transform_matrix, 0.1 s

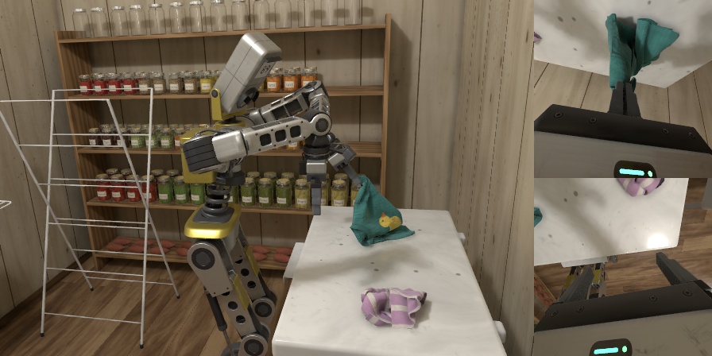R 348 -399 1112, 0 0 -100, 0 -100 0, 110. L 467 -59 1062, 60 -6 -80, 9 100 -1, 3. Base. Camera 388 -1528 1535, -14 94 -30, 99 13 -4
right matrix: 1.000 0.000 -0.001 0.348 0.000 -1.000 0.001 -0.399 -0.001 -0.001 -1.000 1.112; gripper: 0.110
left matrix: -0.796 0.089 0.599 0.467 0.067 0.996 -0.059 -0.059 -0.602 -0.007 -0.799 1.062; gripper: 0.003
base: 0.000 0.000 0.000

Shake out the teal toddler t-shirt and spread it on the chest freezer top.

right matrix: 1.000 0.000 0.000 0.348 0.000 -1.000 0.001 -0.399 0.000 -0.001 -1.000 1.112
left matrix: -0.784 0.089 0.614 0.471 0.065 0.996 -0.061 -0.051 -0.617 -0.008 -0.787 1.105; gripper: 0.001
